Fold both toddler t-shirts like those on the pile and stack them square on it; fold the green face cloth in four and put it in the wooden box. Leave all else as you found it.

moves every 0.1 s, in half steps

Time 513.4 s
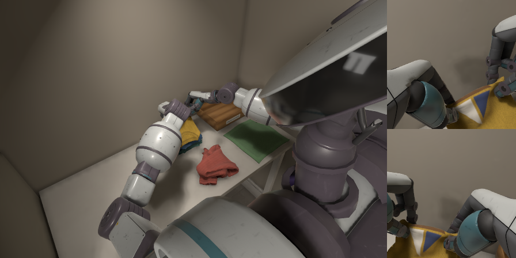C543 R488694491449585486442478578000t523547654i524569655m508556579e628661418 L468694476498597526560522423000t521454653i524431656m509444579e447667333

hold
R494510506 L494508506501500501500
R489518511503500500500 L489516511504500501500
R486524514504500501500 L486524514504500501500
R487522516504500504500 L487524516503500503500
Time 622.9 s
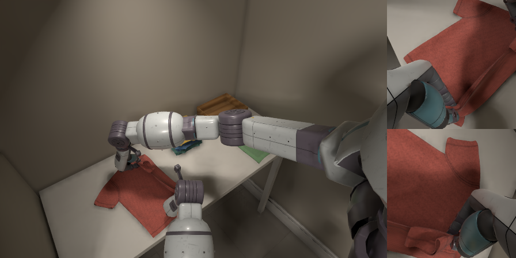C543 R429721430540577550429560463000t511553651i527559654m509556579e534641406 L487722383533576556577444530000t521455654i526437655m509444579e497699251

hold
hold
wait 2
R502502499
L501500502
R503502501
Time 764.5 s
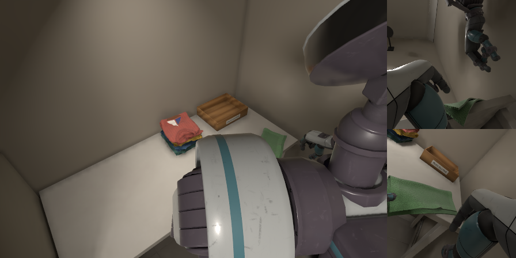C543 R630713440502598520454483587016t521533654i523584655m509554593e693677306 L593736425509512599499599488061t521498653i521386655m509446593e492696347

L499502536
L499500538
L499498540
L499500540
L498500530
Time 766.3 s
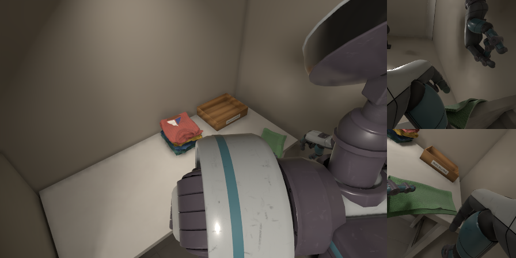C543 R630713440502598520454483587016t521533654i523584655m509554593e693677306 L592730435509513599499599487061t521498653i521386655m509446593e490693353

L500484500
L500494500
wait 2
Lt500496500i500502500
Lt500494500i500504500
Lt500494500
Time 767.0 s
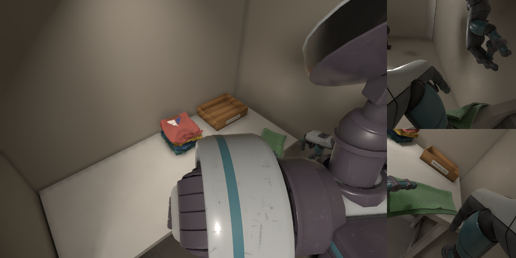C543 R630713440502598520454483587016t521533654i523584655m509554593e693677306 L592728435509512599499599488059t521496653i521387655m509446593e489693353

Lt500494500i500504500
Lt500495500i500504500
Lt500495500i500504500
Lt500495500i500504500
Lt500495500i500504500
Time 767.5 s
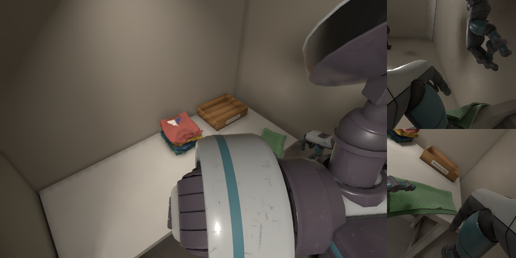C543 R630713440502598520454483587016t521533654i523584655m509554593e693677306 L592728435509512599499599488047t521487653i522394655m509446593e489693353

Lt500496500i500504500
Lt500496500i500504500
Lt500496500i500504500
Lt500496500i500504500
Lt500497500i500505500
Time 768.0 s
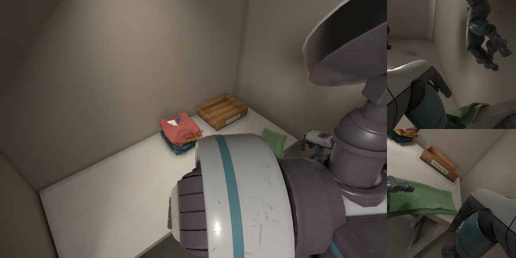C543 R630713440502598520454483587016t521533654i523584655m509554593e693677306 L592728435509512599499599488037t521481653i522400655m509446593e489693353

Lt500497500i500505500
Lt500497500i500505500
Lt500497500i500506500
Lt500497500i500506500
Lt500497500i500506500
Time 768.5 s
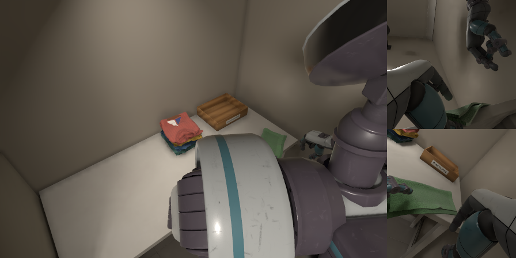C543 R630713440502598520454483587016t521533654i523584655m509554593e693677306 L592728435509512599499599488029t521477653i522409655m509446593e489693353

Lt501496500i501506500
Li501506500
Lt500496500i501506500
Lt500496500i501506500
Lt500496500i501506500
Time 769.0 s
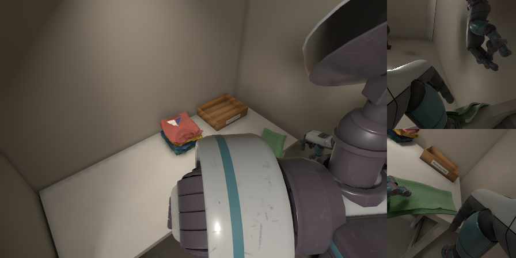C543 R630713440502598520454483587016t521533654i523584655m509554593e693677306 L592728435509512599499599488020t522472653i523418655m509446593e489693353

Lt500496500i500506500
Lt500496500i500505500
Lt499496500i500506500
Lt500496500i501506500
Lt500495500i501506500
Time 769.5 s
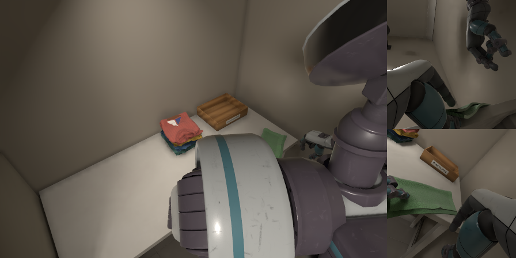C543 R630713440502598520454483587016t521533654i523584655m509554593e693677306 L592728435509512599499599488011t521467653i524425655m509446593e489693353

Lt500495500i501506500
Lt500495500i501506500
Lt500495500i501506500
Lt500495500i501506499
Lt500495500i501506498
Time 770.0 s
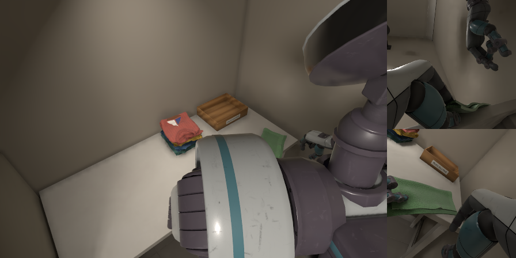C543 R630713440502598520454483587016t521533654i523584655m509554593e693677306 L592728435509512599499599488000t522460653i525434655m509446593e489693353

Lt499494500
Lt500495499i501505499
Lt501484495i502514495m500500498
Lt502475492i504522491m500501496
Lt503471490i505528488
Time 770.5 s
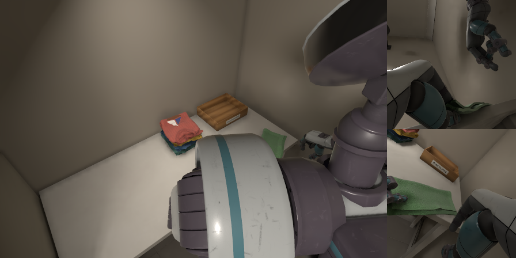C543 R630713440502598520454483587016t521533654i523584655m509554593e693677306 L592728435509512599499599488000t521459654i525437655m509446591e489693353

Lm500500496
L498500498m500500496
Lm500500496
L498500498m500500496
L498500498m500500496
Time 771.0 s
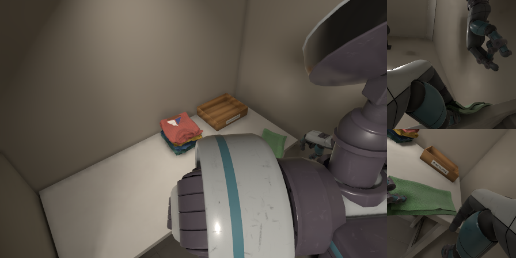C543 R630713440502598520454483587016t521533654i523584655m509554593e693677306 L592728435509512599499599488000t522459654i525438654m509446585e489693353

Lm500500496
L498500498m500500497
Lm500499497
L496500499
L496500497m500498498
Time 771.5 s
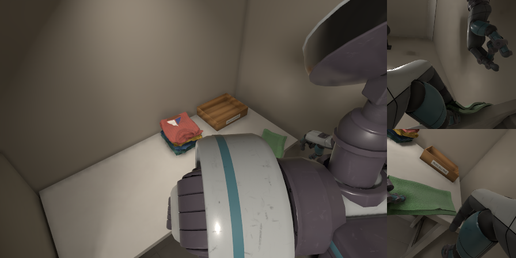C543 R630713440502598520454483587016t521533654i523584655m509554593e693677306 L592727434509512599499599488000t522459654i525438654m509445579e488693353

hold
hold
L498500500
L498500498
hold
L498500498
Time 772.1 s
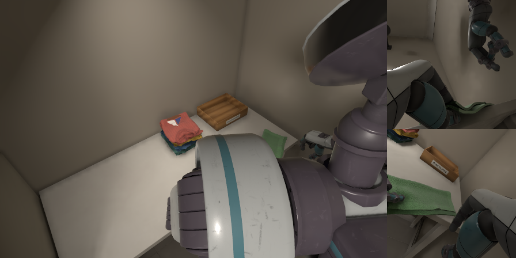C543 R630713440502598520454483587016t521533654i523584655m509554593e693677306 L591727434509512599499599488000t522459654i525438654m509444578e488693353

hold
L498498498
L498498498
hold
L498502500
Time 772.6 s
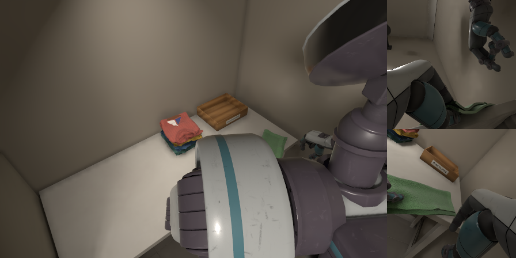C543 R630713440502598520454483587016t521533654i523584655m509554593e693677306 L591727433509512599499599488000t522459654i525438654m509444578e487693352

L498500498
L498500498
hold
hold
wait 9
R500506500 L498490500493500503500
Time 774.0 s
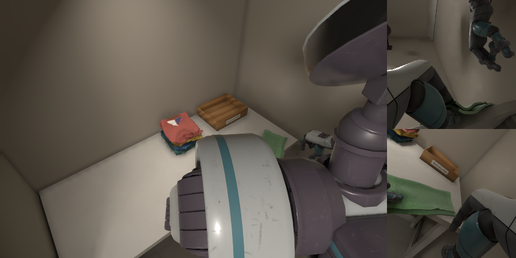C543 R630713440502598520454483587016t521533654i523584655m509554593e693677306 L591727433509512599499599488000t522459654i525438654m509444578e487693352

R500514498 L498480502486500508500
R500520498 L496474501484502509500
R501520496 L494476499484502507500e458484508
R502520498 L492478499482502507500
R502522498 L494478501482502507500
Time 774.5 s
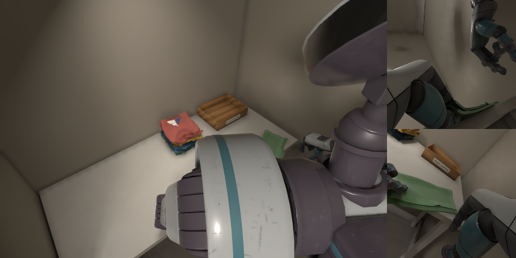C543 R630717439502598520454483587016t521533654i523584655m509554593e692677304 L589722433509526596493596475000t522459654i525438654m509444578e478690353

R503524496 L494482501484504507500
R501522496 L492484499484504509500
R501522496 L490488498484504509500
R500522498 L488490500484504507500
R503524496 L486494501487506506500
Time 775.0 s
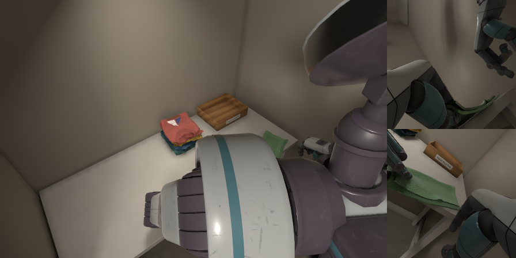C543 R630722439502598520454483587016t521533654i523584655m509554593e691678303 L588720433509539592485592463000t522459654i525438654m509444578e469687353

R502524498 L486494501489508506500
R502524498 L482494501488510508500
R502526498 L479494502488510508500
R503526496 L475496503489510506500
R503528494 L475498503489512506500
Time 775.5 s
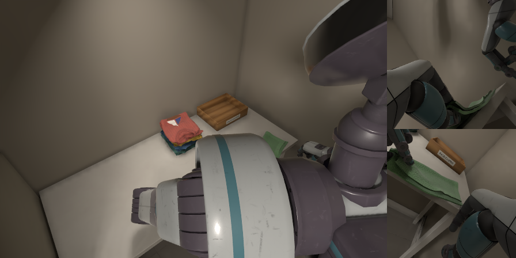C543 R631728438502598520454483587016t521533654i523584655m509554593e690679301 L583718433513549586477586455000t522459654i525438654m509444578e459682355

R503528496 L473496503489512506500e453466512
R503530496 L471494505491510506500e453464512
R501530496 L467496504489510506500e454466508
R501530496 L467498504488510508500e452466505
R503530496 L465498504488510508500e452462505
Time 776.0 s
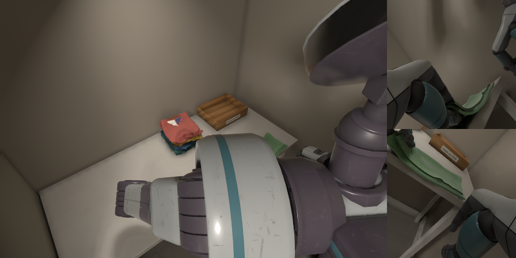C543 R631736437501598520454483587016t521533654i523584655m509554593e688680300 L575718433518558579467579449000t522459654i525438654m509444578e447673357

R505528497 L467498504491510506500e457464504
R503518496 L479498502493508503500
L492500501
L500498500
hold
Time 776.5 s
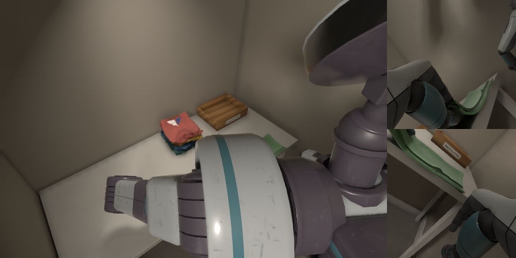C543 R632740437502598520454483587016t521533654i523584655m509554593e687681299 L571718434520563575462576447000t522459654i525438654m509444578e441668357

hold
hold
L503490507495502505500
L508478512490504510500
L512470514486506512500
L512474512485508514500
